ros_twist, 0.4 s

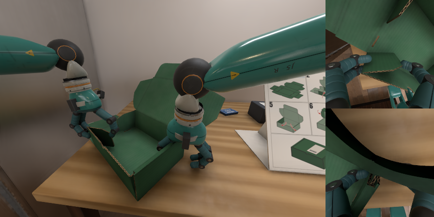R 449 -8 5, 12 2 -99, -5 -100 -2, 42, tips 0 -30 129, 12 29 130, -12 29 130. L 474 258 48, -2 -15 -99, -7 -99 15, 60, tips 0 52 134, 12 -24 130, -12 -26 131. Base. Head 8 23. Camera 198 13 271, 91 13 -39, 14 -99 0

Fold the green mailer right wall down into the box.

right_twist: {linear: {x: 0.001, y: -0.001, z: -0.009}, angular: {x: 0.00, y: 0.00, z: 0.00}}
right_gripper: {position: 0.025}
right_thumb: {thumb_x: 0.000, thumb_y: 0.000, thumb_z: 0.000}
right_index: {index_x: 0.000, index_y: 0.000, index_z: 0.000}
right_middle: {middle_x: 0.000, middle_y: 0.000, middle_z: 0.000}
left_twist: {linear: {x: 0.000, y: 0.000, z: 0.000}, angular: {x: 0.00, y: 0.00, z: 0.00}}
left_gripper: {position: 0.046}
left_thumb: {thumb_x: 0.000, thumb_y: -0.004, thumb_z: -0.001}
left_index: {index_x: 0.000, index_y: 0.003, index_z: 0.000}
left_middle: {middle_x: 0.000, middle_y: 0.000, middle_z: 0.000}
cmd_vel: {linear: {x: 0.000, y: 0.000}, angular: {z: 0.000}}
head: {pan: 0.00, tilt: 0.00}
